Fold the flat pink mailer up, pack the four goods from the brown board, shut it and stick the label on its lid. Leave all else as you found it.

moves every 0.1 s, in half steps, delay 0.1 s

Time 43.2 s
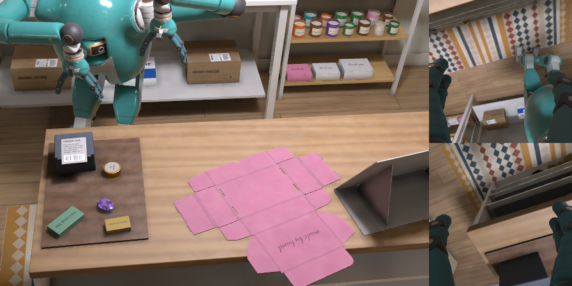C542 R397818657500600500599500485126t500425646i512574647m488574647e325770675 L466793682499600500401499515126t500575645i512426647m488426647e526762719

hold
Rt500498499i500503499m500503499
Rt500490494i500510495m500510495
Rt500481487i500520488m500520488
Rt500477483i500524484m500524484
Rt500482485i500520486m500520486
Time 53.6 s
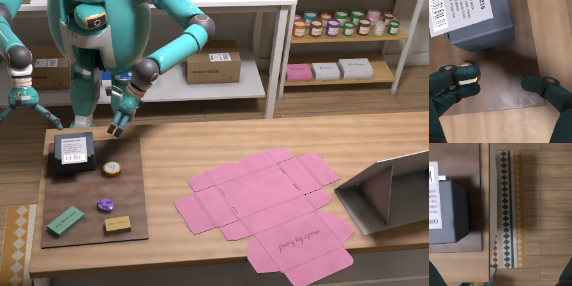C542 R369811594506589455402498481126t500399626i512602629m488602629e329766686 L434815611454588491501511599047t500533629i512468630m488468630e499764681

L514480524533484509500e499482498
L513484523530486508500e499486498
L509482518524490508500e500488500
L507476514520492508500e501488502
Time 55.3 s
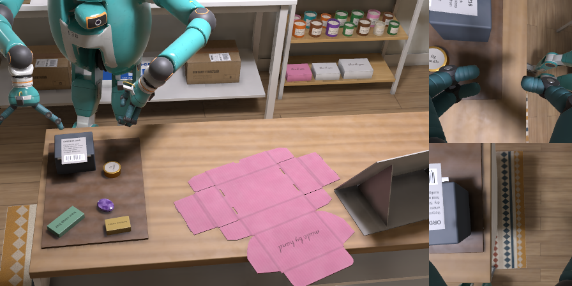C542 R371811594507589455402498481126t500399626i512602629m488602629e332766685 L440807618445583510487479597047t500533629i512468630m488468630e501759681

B501513504
B502516505
B502518506
B502520507
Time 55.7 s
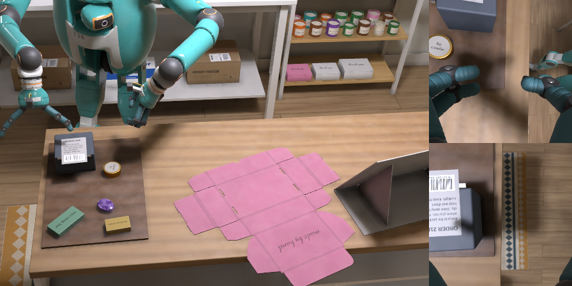C542 R380811592507589456402498480126t500399626i512602629m488602629e340766683 L448807617445583509486479597047t500533629i512468630m488468630e508759681

B502523508
B503526508
B503527509
B503529510
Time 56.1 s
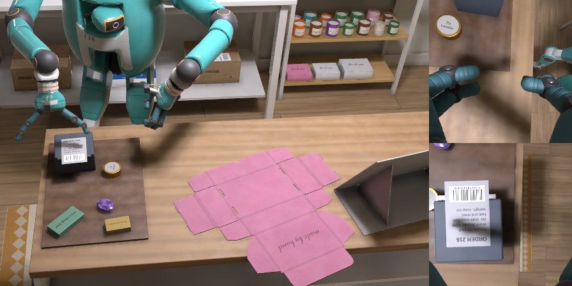C542 R395811589508589456403498477126t500399626i512602629m488602629e352766679 L462807616444583508483479596047t500533629i512468630m488468630e521759681

B503531510
B503533510
B503534511
B503536512
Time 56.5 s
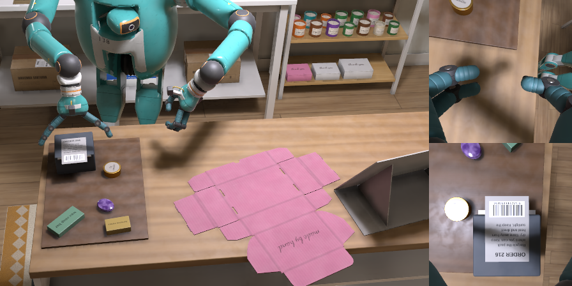C542 R411811586509589456403498475126t500399626i512602629m488602629e364766675 L478807615444583507481479596047t500533629i512468630m488468630e532759681

B504537512
B504538513
B504539513
B504540513
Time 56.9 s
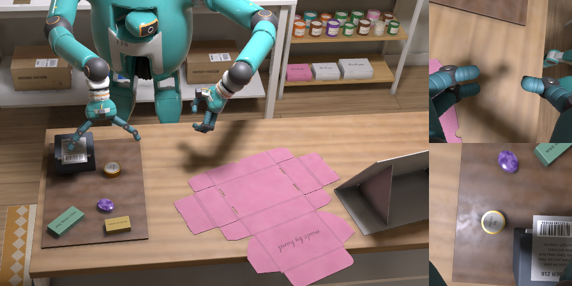C542 R437811582511589456405498470126t500399626i512602629m488602629e388766669 L502807614444583504477479595047t500533629i512468630m488468630e556759683

B504540513
B504540513
B504540513
B504541513
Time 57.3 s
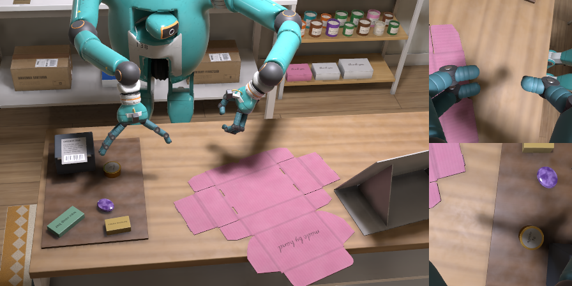C542 R458811580513589457406498467126t500399626i512602629m488602629e403766665 L522807613444583502473479594047t500533629i512468630m488468630e571759684

B504541513
B504540513
B504539513
B503538513
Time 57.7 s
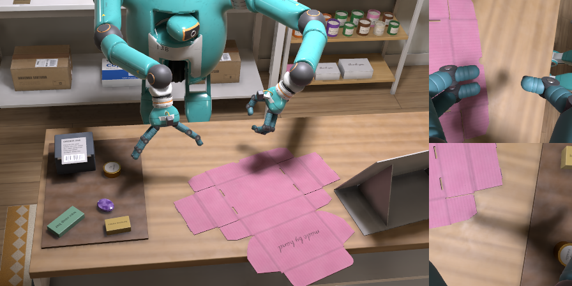C542 R485811578515589457407498463126t500399626i512602629m488602629e429766661 L548807614444583500469479593047t500533629i512468630m488468630e596759688

B503538512
B504536512
B504535512
B503533511
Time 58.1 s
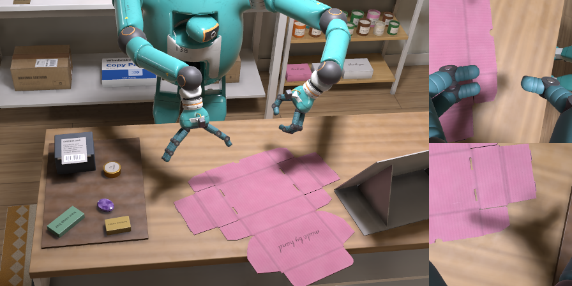C542 R507811577516589458409497460126t500399626i512602629m488602629e448766658 L568807616444583498466479592047t500533629i512468630m488468630e614759691

B503532510
B503530510
B503528509
B503526508
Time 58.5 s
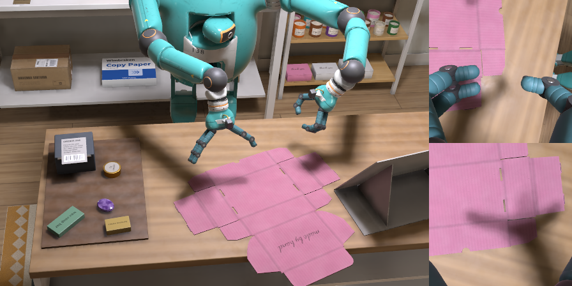C542 R523811577517589458410497457126t500399626i512602629m488602629e461766657 L584807618444583496463479591047t500533629i512468630m488468630e625759693

B503524508
B502522507
B502519506
B502517505
